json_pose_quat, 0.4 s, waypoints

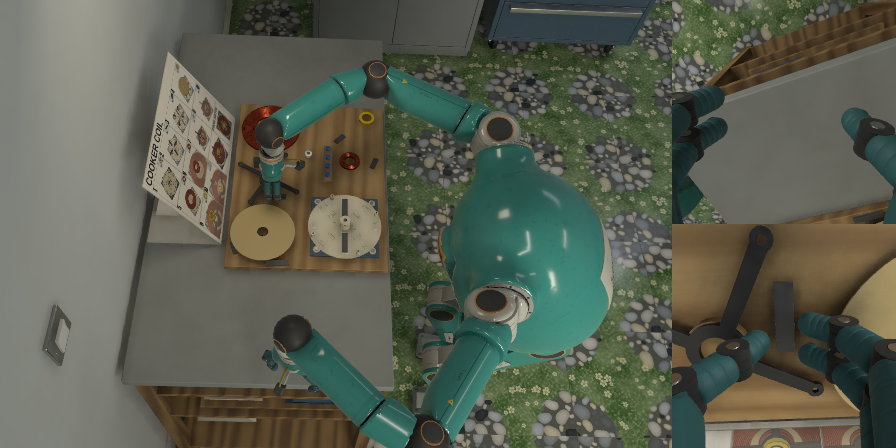R 621 -150 54, 0 1 -100, -13 99 1, 18, tips 0 -18 145, 12 17 146, -12 17 146. L 475 374 150, 0 0 -100, 97 -26 0, 77, tips 0 48 146, 12 -46 147, -12 -46 147. Base. Camera 383 821 1552, 3 -51 -86, -99 -14 4
{"right": {"position": [0.621, -0.150, 0.054], "rotation": [0.001, 0.067, -0.998, -0.003], "gripper": 0.018, "thumb": [0.000, -0.018, 0.145], "index": [0.012, 0.017, 0.146], "middle": [-0.012, 0.017, 0.146]}, "left": {"position": [0.475, 0.374, 0.150], "rotation": [0.000, -0.794, -0.609, 0.000], "gripper": 0.077, "thumb": [0.000, 0.048, 0.146], "index": [0.012, -0.046, 0.147], "middle": [-0.012, -0.046, 0.147]}, "base": [0.000, 0.000, 0.000]}

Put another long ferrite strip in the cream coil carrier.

{"right": {"position": [0.619, -0.150, 0.052], "rotation": [0.001, 0.064, -0.998, -0.003], "gripper": 0.012, "thumb": [0.000, -0.013, 0.144], "index": [0.012, 0.014, 0.145], "middle": [-0.012, 0.014, 0.146]}, "left": {"position": [0.475, 0.374, 0.151], "rotation": [0.001, -0.796, -0.605, 0.005], "index": [0.012, -0.047, 0.147], "middle": [-0.012, -0.047, 0.147]}}
